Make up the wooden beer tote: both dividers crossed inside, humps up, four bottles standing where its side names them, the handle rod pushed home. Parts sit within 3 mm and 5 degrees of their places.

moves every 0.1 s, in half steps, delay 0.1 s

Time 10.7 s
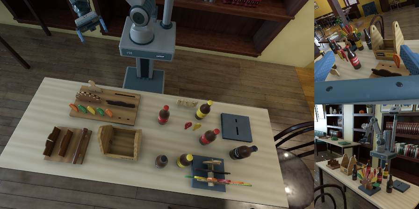C563 R437636405545507411413526458110e446552466

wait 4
B502500500
B511500500
B525500500
B537500500
B538500500
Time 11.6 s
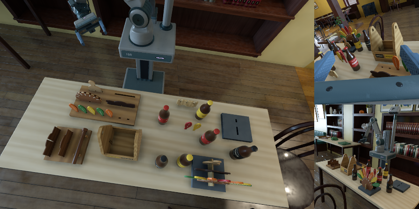C563 R436636397545507411413526458110e445552458

B527500501
hold
hold
hold
hold
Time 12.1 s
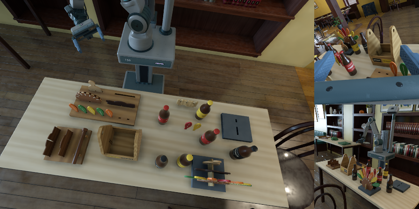C563 R436636390546507411413526457110e445552451

hold
hold
R486514473508502506460
R470530443516504512460
R457544418524506518460
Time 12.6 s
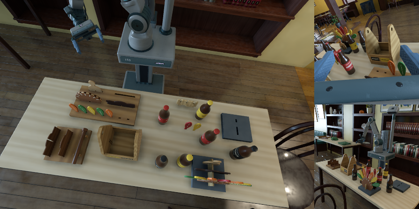C563 R433639385544513411412525460080e444552449

R450550410528506520460
R448552404531508519460
R447552403533510520500
R447552403533510520500
R446552405533510520500
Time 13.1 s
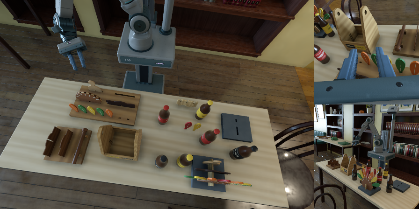C563 R420651361534542416406519471030e442554437

R443552406533510518500e483516447
R443552406534512516500e483520443
R445550407534512516500
R445550407535512515500
R443550406537514515500
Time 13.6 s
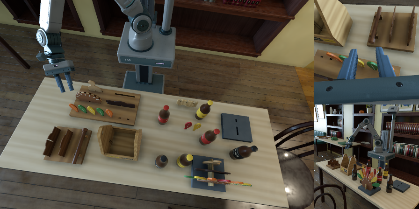C563 R407664338521568430402513484030e437560421

R442550408537514515500
R444548409536514513500
R444548409537514511500
R444548409537514511500
R444546409537514511500
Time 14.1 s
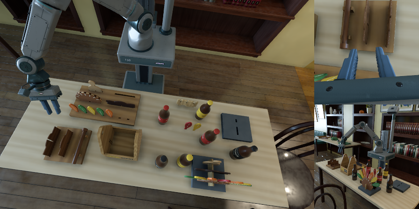C563 R393676314507588453400507498030e441573391

R444544413536516508500
R447542417534516507500
R456538430531514506500
R468528447524510505500
R481516471513506504500
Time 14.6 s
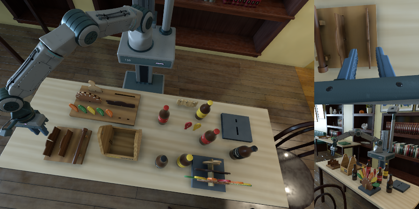C563 R382686295499598479400501510030e442604368

hold
hold
hold
hold
R505520498
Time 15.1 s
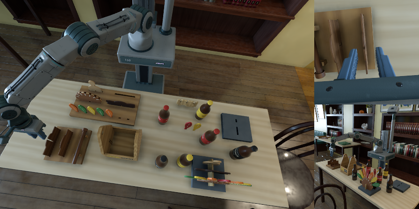C563 R381687294498598481401500511030e441608367

R510538498498500499500
R511554496
R504552497
R503548499
R500538500
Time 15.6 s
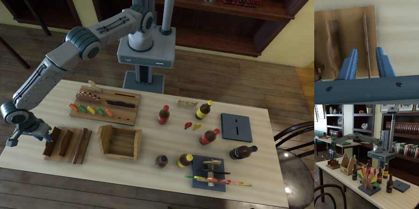C563 R383698293498598480401500511030e441612366

R500520500
hold
R500500500
R500500500500500500470
hold
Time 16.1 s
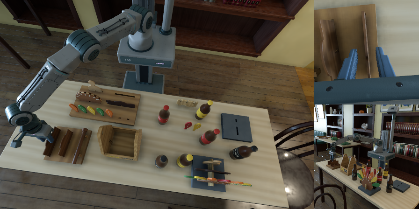C563 R383701293498598480401500511025e441614366

hold
hold
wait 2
R503470499499498502500
R508440497497496501500
R527412491496488503500
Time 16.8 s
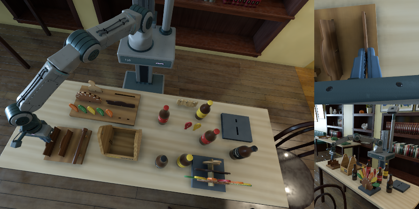C563 R383698293498598480401500510003e442610366

R544406486495478502500
R554398479494472504500
R557396478494470504500
R559396479494470504500
R562400477493470501500
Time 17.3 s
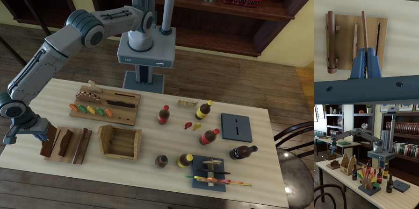C563 R395673289499597475401497490003e450592370

R572408470493472501500
R581426466497474501500
R596454457500478500500
R603480452503482499500
R607500447505486498500
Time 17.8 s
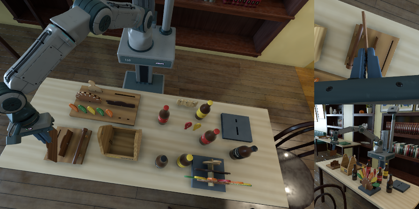C563 R415655280505596472405495468003e460585370

R607512447507488499500
R607516447505490498500
R607514447504490500500
R607514449504490500500
R607516449506490501500
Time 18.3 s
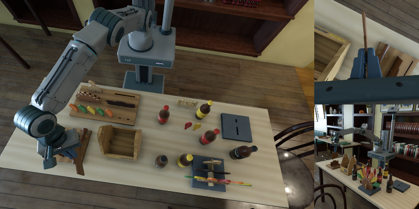C563 R442657267508597477409498458003e471594361

R606518451506496501500
R601522455504502502500
R581528475503518504500
R555532497500530504500
R530534530500526504500
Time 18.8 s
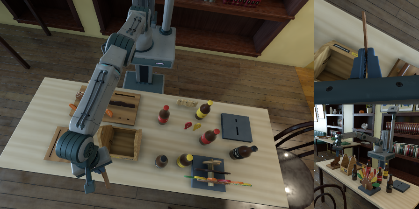C563 R466664258505598482407498462003e482604355

R520534556498516504500
R514532573499498502500
R514526582501478498500
R511524583504462497500
R508518579504458497500
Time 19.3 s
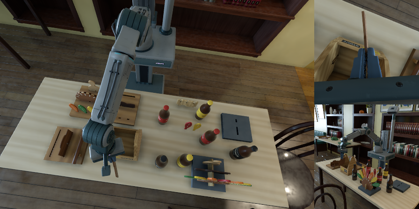C563 R471672273504598481407496462003e489583366

R508516575504458497500
R509516573502460496500
R507514563502464496500e473466529
R506510552502472496500e476476522
R503506530504482497500e485488513
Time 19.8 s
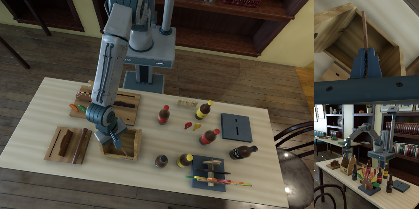C563 R473676290512598484425499433003e483573374

R502504514503492499500e494496504
hold
hold
hold
R502502501500490500500
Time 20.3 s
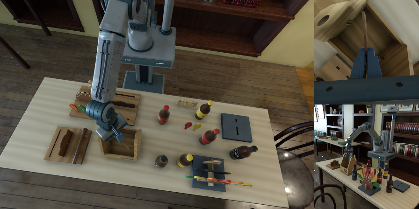C563 R474676293513598486429500429003e482572374

R504504500500478500500
R506508501498468499500
R504508500499464497500
R505508503499462497500
R504508502501462498500
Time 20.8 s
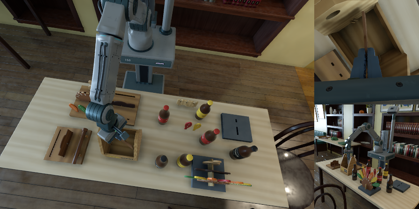C563 R475678293517598490450500413003e479574373

R504510502500462500500
R502510501500462500500
R501510503500464500500
R502510501500466500500
R500512500500474500500
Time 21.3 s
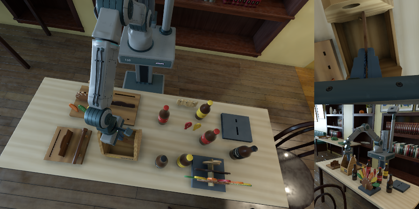C563 R476681294520598496480500402003e476577371

R500512500500484500500
R499508502
hold
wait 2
R500502500
R500506500
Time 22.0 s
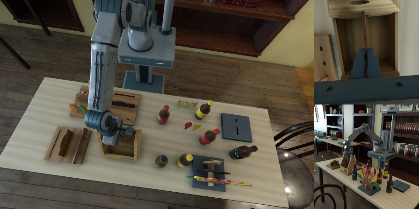C563 R475682294520598497487500401003e475579370

R500510500
R501508503
R499504502
R499502497
R498502495500498500500
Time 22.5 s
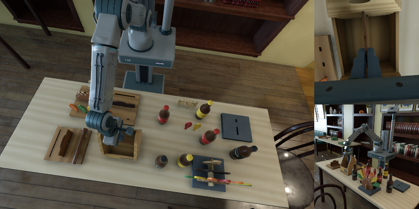C563 R475684294520598497487500401003e475580369

R499500497500494500500
R500498500
R501500503498504499500
R501500503498508499500
R500500500500504500500
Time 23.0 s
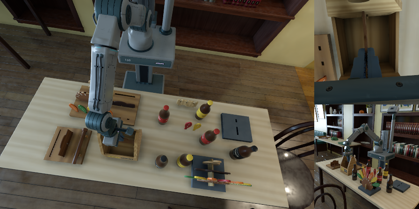C563 R475684294520598497487500401003e475579369

R500500500502498501500
R500502500
R500504500
R500508500
R500508500
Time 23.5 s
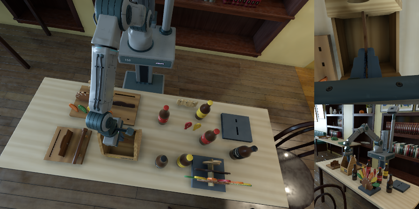C563 R475685294520598498487500401003e475580369

R500506500
hold
hold
hold
R500526500
R500552500
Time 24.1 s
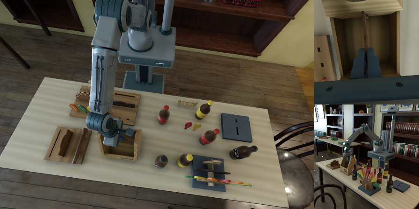C563 R475686294520598497487500401003e475581368

R500564500
R498552499498500499500
R499540502
R499530502
R500518500
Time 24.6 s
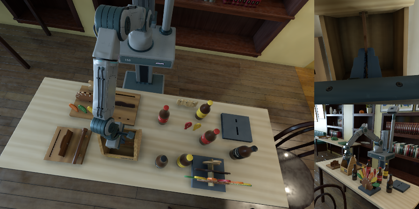C563 R475699294520598497487499401003e473588364

hold
hold
R500500500
hold
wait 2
R500500500500500500515
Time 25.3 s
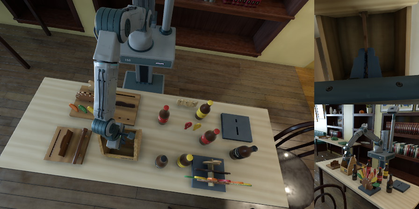C563 R475700294520598497487499401003e473588364

hold
hold
hold
R500488500
R500456500
R500422500
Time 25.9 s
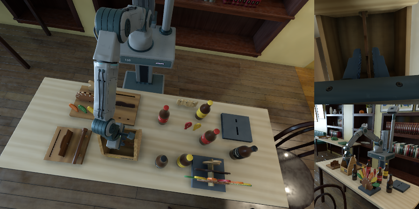C563 R475699294520598497487499401018e474586365

R499396502
R497386501501506498500
R494380499500518496500
R480384499499534493500
R455396501497550492500
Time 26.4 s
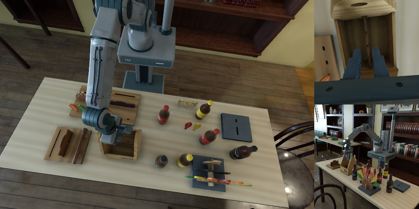C563 R475672294522598495480499402018e476573375

R428416503497560492512
R404440505495562491500
R390464507495558491500
R380488509495554491500
R378506508495550493500
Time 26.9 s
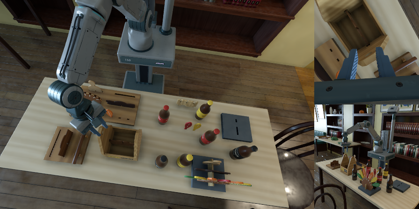C563 R453655295523595480435500424030e469566383

R383524508494550495500
R387538508491552496500
R394556509491554496500
R396570508491554496500
R406580506492552498500e457532488
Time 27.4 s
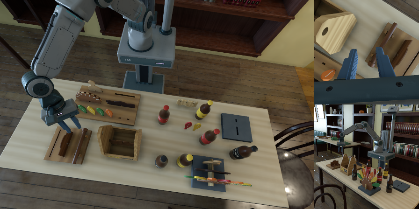C563 R424664297515593465408500460030e458571382

R415588506491552500500
R424592506491550500500
R436590505491544500500
R449576504493536501500
R465552503496524500500
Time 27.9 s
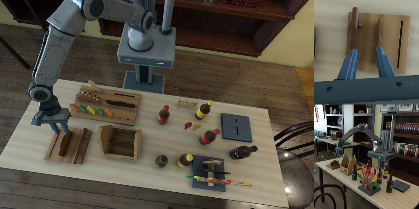C563 R404686298500590456400500502030e449581378

R482524500497512501500
hold
hold
hold
hold
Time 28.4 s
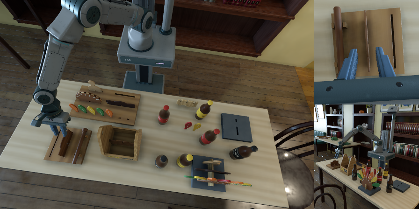C563 R401691299496589454400500510030e448583377

R501520498
R500540496500502500500
R499558493
R499556493
R500552496498500499500
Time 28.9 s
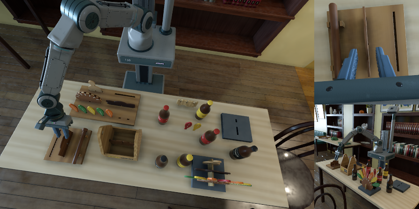C563 R401701297495589455401500511030e445589374

R500540496
R499522497
hold
R500500500
R500500500500500500470
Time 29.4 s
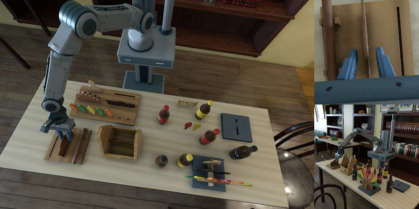C563 R401706297496589454401501511030e442593374

hold
hold
hold
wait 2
R503472499
R508446493
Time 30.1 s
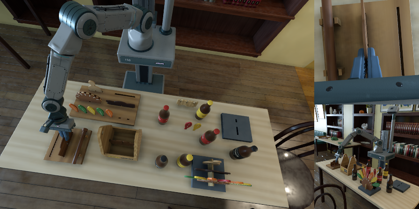C563 R401706297496589454401501511003e443592374

R528428474
R551432454
R563432439
R568432437500502500500
R570432438500502500500
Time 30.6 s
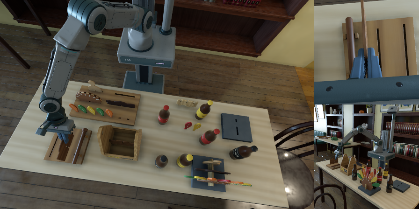C563 R411689287496589454401501511003e458585371

R575434441
R579438442
R583444447
R590452450
R599458456
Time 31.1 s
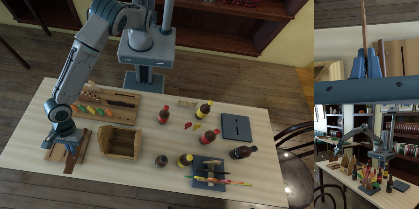C563 R431674273496589454401501511003e475582367

R605470466
R607480476
R611494491500502500500
R611502509
R598512540
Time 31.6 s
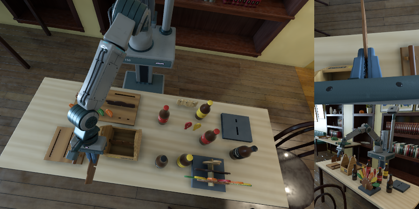C563 R458668267495589454401501512003e493579368

R578518568
R551526593503500499500e516446550
R532528604
R517528603
R513528593
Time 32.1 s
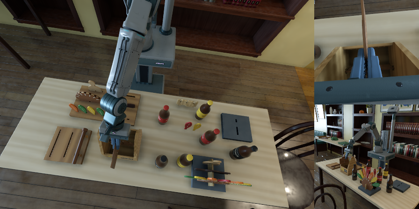C563 R473674286495589455401501513003e497566380

R508530566
R504532538
R500522513
hold
hold
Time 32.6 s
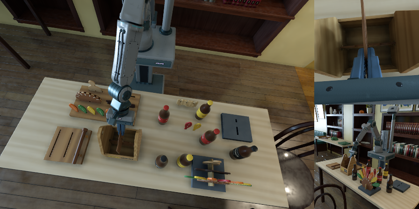C563 R475680298495589455401501513003e494564383

hold
R500502500
R500506500
R500510500497500501500
R500512500
R498512499
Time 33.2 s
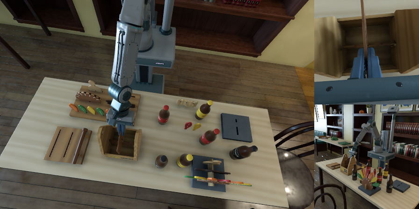C563 R475682298495589454401501513003e493564382

R500512500
R500512500
R500512500
R500512500
R500512500
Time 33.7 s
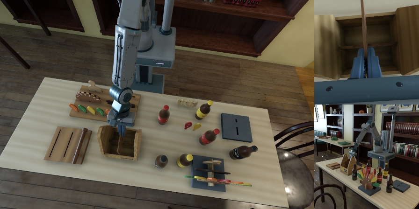C563 R475685298495589454401501513003e491566380

R500512500
R500512500
R500512500
R500510500
R500508500
